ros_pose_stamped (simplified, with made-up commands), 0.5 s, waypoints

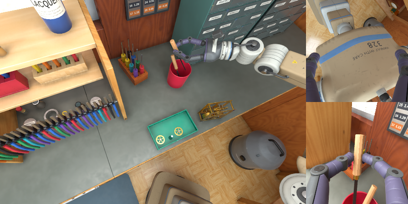R 434 -629 242, 96 15 -24, 16 -99 5, 11, tips 0 -12 146, 0 15 147. L 252 69 342, -39 -33 -86, -4 -93 37, 126, tips 0 75 146, 0 -74 147. Camera 413 -217 664, 7 -39 -92, -94 -34 8
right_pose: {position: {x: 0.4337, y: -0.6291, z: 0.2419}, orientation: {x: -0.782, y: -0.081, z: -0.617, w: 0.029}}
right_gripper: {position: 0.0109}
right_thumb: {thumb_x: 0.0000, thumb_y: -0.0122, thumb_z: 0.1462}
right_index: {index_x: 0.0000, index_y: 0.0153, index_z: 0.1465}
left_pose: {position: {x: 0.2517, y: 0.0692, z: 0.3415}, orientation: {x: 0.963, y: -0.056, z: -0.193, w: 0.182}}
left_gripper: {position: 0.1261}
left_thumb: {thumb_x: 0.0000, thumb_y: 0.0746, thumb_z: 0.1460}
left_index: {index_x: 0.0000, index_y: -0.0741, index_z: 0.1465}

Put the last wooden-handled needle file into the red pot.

right_pose: {position: {x: 0.4220, y: -0.6312, z: 0.1884}, orientation: {x: -0.748, y: -0.079, z: -0.658, w: 0.030}}
right_gripper: {position: 0.0000}
right_thumb: {thumb_x: 0.0000, thumb_y: -0.0086, thumb_z: 0.1446}
right_index: {index_x: 0.0000, index_y: 0.0095, index_z: 0.1446}
left_pose: {position: {x: 0.2516, y: 0.0694, z: 0.3416}, orientation: {x: 0.963, y: -0.056, z: -0.192, w: 0.182}}
